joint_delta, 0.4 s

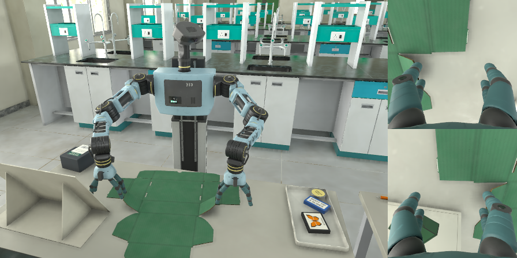R joints 70 26 -68 51 68 -88 -69, 610 -240 57, 0 0 -100, -2 100 0, 112, tips 19 -66 131, 19 63 132, -19 63 133, -19 -66 131. L joints 68 32 -66 58 68 -89 -67, 596 274 57, 0 -1 -100, -3 100 -1, 112, tips 19 66 131, 19 -63 132, -19 -63 132, -19 66 131. Torso joints 667. Base. Camera 1546 243 771, -91 -12 -40, -13 99 -1

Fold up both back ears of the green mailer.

R504487525511544496516500t500500500i500509496m500509496r500500500 L499486533514539496516500i500491497m500492497 B500500500
